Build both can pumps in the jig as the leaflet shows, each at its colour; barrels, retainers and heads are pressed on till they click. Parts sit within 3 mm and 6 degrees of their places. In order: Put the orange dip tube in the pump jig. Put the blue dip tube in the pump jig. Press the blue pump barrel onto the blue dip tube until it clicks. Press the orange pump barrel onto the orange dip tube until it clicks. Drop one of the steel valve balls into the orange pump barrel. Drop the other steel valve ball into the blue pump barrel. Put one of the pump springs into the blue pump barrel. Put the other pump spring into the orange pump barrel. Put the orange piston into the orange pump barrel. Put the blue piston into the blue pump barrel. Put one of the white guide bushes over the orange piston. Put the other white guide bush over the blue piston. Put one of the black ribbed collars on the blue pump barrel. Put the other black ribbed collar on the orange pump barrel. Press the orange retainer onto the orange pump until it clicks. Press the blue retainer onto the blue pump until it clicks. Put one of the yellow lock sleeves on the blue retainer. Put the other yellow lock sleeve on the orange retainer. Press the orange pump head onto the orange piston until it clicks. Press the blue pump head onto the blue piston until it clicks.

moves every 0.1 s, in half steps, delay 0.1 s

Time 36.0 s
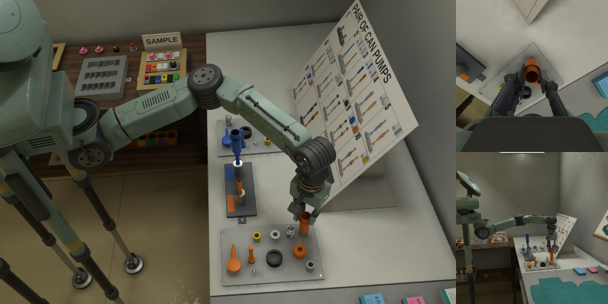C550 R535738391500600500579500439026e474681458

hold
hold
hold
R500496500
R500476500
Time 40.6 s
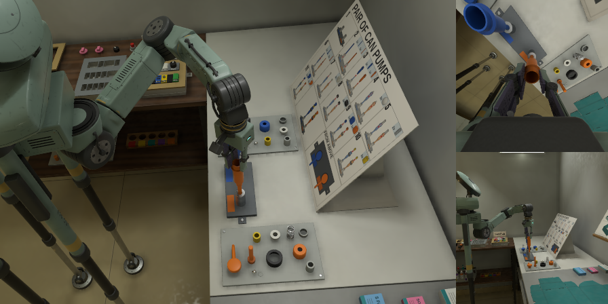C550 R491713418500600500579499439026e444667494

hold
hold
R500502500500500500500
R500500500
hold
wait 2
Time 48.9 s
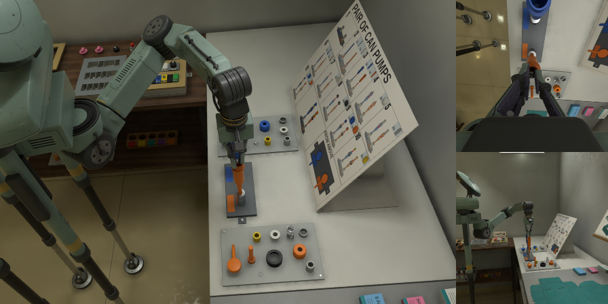C550 R491709418500600500599500513009e444665493

R500498500500500500515
R500500500
hold
hold
hold
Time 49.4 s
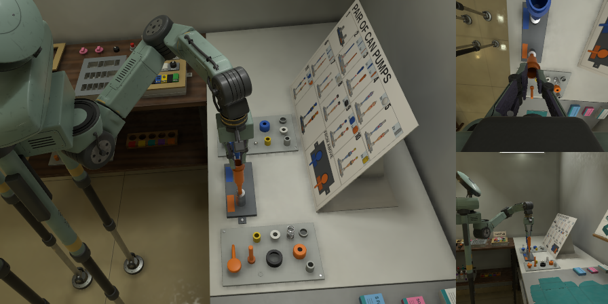C550 R491709418500600500599500513024e444665493

hold
hold
hold
R500496500
R501480502500504500500
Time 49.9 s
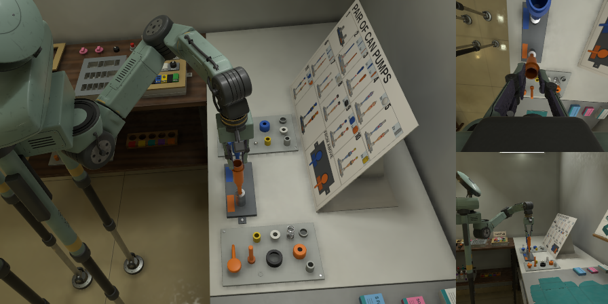C550 R491709418500600500599500513024e444665493

R501466506500506500500
R504464518500510500500
R508470534500514500500
R512482552500520500500
R517494567500526500500
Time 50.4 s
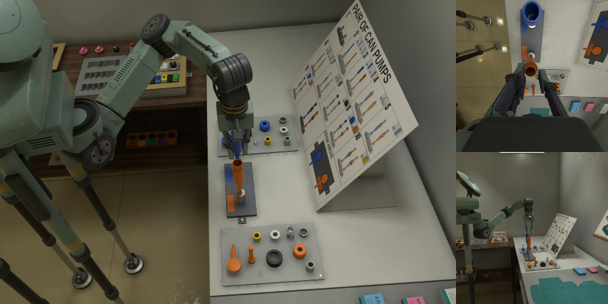C550 R492701422500600499600500505024e443664494

R519504575500530500500
R519512580502534499500e474528533
R519516580502536499500e463508529
R518520578502536499500e465504524
R515522573500534500500e469510522
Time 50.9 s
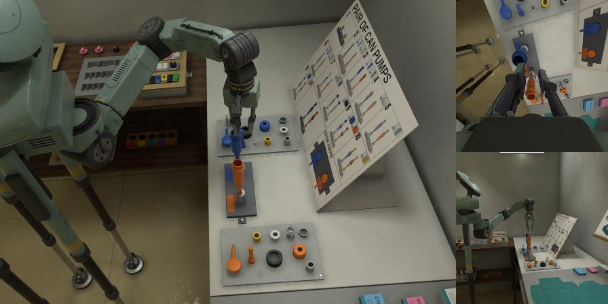C550 R497703445500600500596500473024e434671504

R516528570500536500500e468506520
R516534568502536499500e471508519
R515536562502534499500e475508517
R514542556500532500500e476506514
R511548550500532500500e483520515
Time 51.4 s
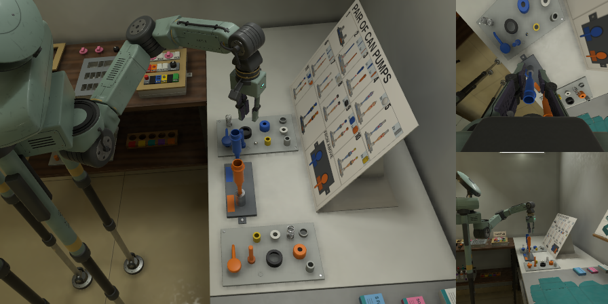C550 R501711462500600500584500445024e427674508

R510556544502532499500e488536517
R510560538502530499500e492540515
R507568532500530500500e492544515
R506572526500530500500e491542513
R505576520502530499500
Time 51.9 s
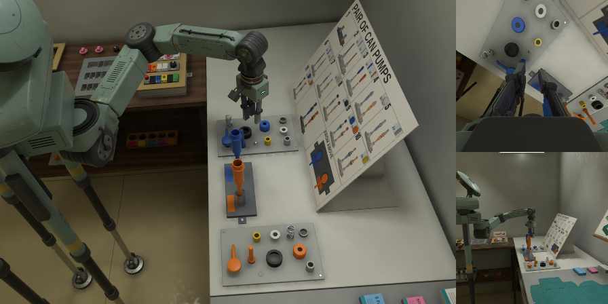C550 R504727473500600500564500423024e424683512

R504578513502528499500
R502568508500520500500
R500550504500512500500
R498526501
R500508500
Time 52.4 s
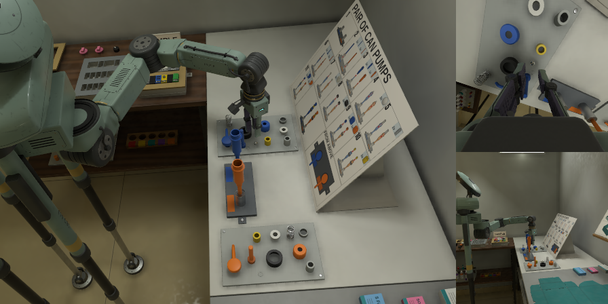C550 R504745477500600500546500411024e423694514

hold
hold
R502514499
R504530498e501508502
R504544498e501514502
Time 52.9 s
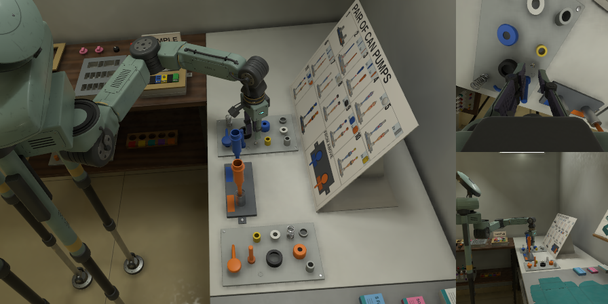C550 R505748476500600500546500411024e423695515

R502548499
R500542500
R500528500
R500514500
hold
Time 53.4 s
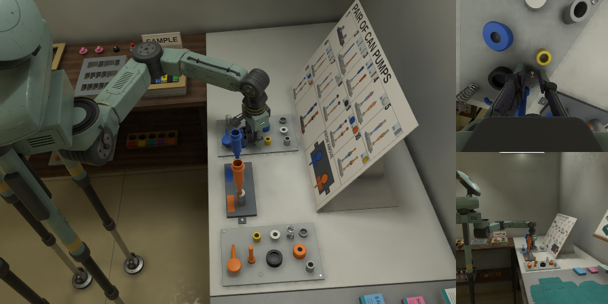C550 R505759476500600500546500411024e423700515

hold
R500496500500500500484
hold
hold
hold
hold
